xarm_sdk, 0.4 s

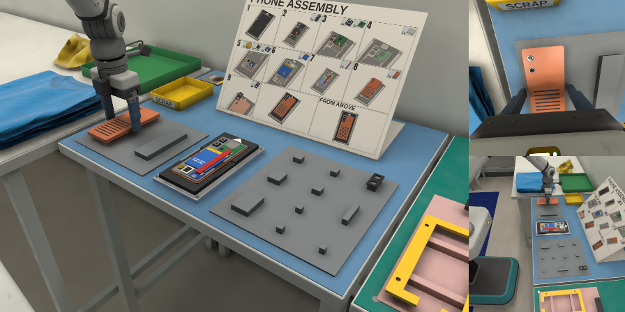R 531 389 26, 0 -1 -100, 12 -99 1, 84. Base. Camera 137 -374 450, 59 60 -54, 70 -71 -2
arm.set_servo_cartesian([530.8, 389.1, 25.7, 179.5, 0.1, 6.9])
arm.set_gripper_position(648)
base.move(0.0, 0.0, 0.0)

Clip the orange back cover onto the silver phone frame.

arm.set_servo_cartesian([530.9, 389.2, 25.4, 179.5, 0.1, 6.9])
arm.set_gripper_position(494)
base.move(0.2, 0.0, 0.0)
